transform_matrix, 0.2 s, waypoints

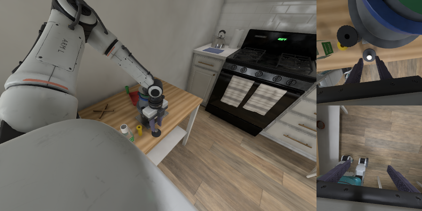R 312 -203 355, 0 0 -100, 0 -100 0, 128. L 384 329 69, 0 0 -100, 100 0 0, 42. Base. Head 45 42. Camera 129 59 565, 53 52 -67, 71 -71 0
right matrix: 1.000 0.000 0.000 0.312 0.000 -1.000 0.000 -0.203 0.000 0.000 -1.000 0.355; gripper: 0.128
left matrix: -0.001 1.000 0.001 0.384 1.000 0.001 0.000 0.329 0.000 0.001 -1.000 0.069; gripper: 0.042
base: 0.000 0.000 0.000
head: 0.783 0.732

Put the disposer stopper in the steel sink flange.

right matrix: 1.000 0.000 0.000 0.312 0.000 -1.000 0.001 -0.203 0.000 -0.001 -1.000 0.355
left matrix: -0.001 1.000 0.003 0.384 1.000 0.001 0.000 0.329 0.000 0.003 -1.000 0.053
